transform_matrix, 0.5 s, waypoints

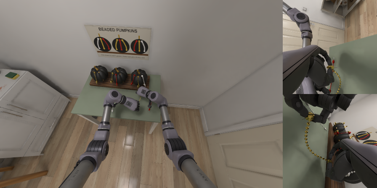R 654 1 864, 51 0 -86, 34 92 20, 2, tips 15 34 108, 22 56 108, 5 45 63, -12 43 56, -28 40 51. L 528 33 887, 42 -46 -78, 71 71 -4, 1, tips 15 -34 108, 22 -55 109, 5 -45 63, -12 -43 55, -28 -40 51. Base. Head 0 60. Camera 227 0 1592, 50 0 -87, 0 -100 0
right matrix: -0.792 0.337 0.508 0.654 0.392 0.920 0.001 0.001 -0.467 0.200 -0.861 0.864; gripper: 0.002; thumb: 0.015 0.034 0.108; index: 0.022 0.056 0.108; middle: 0.005 0.045 0.063; ring: -0.012 0.043 0.056; little: -0.028 0.040 0.051
left matrix: -0.567 0.706 0.424 0.528 0.534 0.707 -0.463 0.033 -0.627 -0.036 -0.778 0.887; gripper: 0.001; thumb: 0.015 -0.034 0.108; index: 0.022 -0.055 0.109; middle: 0.005 -0.045 0.063; ring: -0.012 -0.043 0.055; little: -0.028 -0.040 0.051
base: 0.000 0.000 0.000
head: 0.002 1.046

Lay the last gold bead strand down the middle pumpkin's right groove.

right matrix: -0.881 0.374 0.289 0.646 0.422 0.898 0.126 0.028 -0.212 0.233 -0.949 0.904; gripper: 0.000; thumb: 0.016 0.040 0.106; index: 0.022 0.050 0.106
left matrix: -0.243 0.821 0.517 0.538 0.646 0.535 -0.544 0.052 -0.723 0.202 -0.660 0.907; gripper: 0.000; thumb: 0.016 -0.039 0.106; index: 0.022 -0.050 0.106; little: -0.027 -0.039 0.051
